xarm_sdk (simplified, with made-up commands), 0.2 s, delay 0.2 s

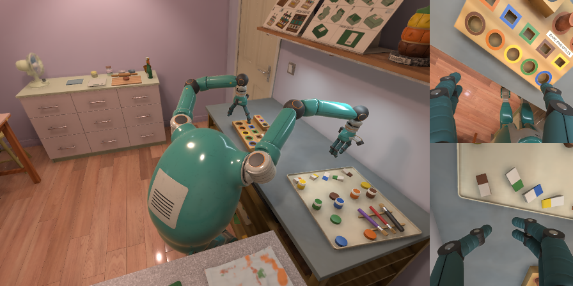R 588 -403 113, 2 9 -100, -92 39 2, 32, tips 0 -24 145, 12 25 146, -12 25 146. L 494 164 149, 0 0 -100, 0 -100 0, 126, tips 0 75 145, 12 -74 147, -12 -74 147. Base. Camera -525 -539 796, 62 55 -56, 67 -74 1
right.set_servo_cartesian([588.5, -402.7, 112.8, 179.0, 5.0, -112.8])
right.set_gripper_position(218)
right.move_thumb(0.0, -24.4, 144.8)
right.move_index(11.5, 25.1, 145.9)
right.move_middle(-11.5, 25.1, 146.2)
left.set_servo_cartesian([493.9, 163.9, 149.1, 180.0, 0.0, 0.0])
left.set_gripper_position(850)
left.move_thumb(0.0, 75.1, 145.4)
left.move_index(11.5, -74.1, 146.5)
left.move_middle(-11.5, -74.1, 146.5)
base.move(0.0, 0.0, 0.0)

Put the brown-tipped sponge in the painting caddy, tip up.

right.set_servo_cartesian([595.5, -478.1, 67.2, 178.0, 7.5, -103.7])
right.set_gripper_position(225)
right.move_thumb(0.0, -26.2, 145.9)
right.move_index(11.5, 24.9, 147.0)
right.move_middle(-11.5, 23.4, 145.8)
base.move(-0.1, 0.1, 0.0)
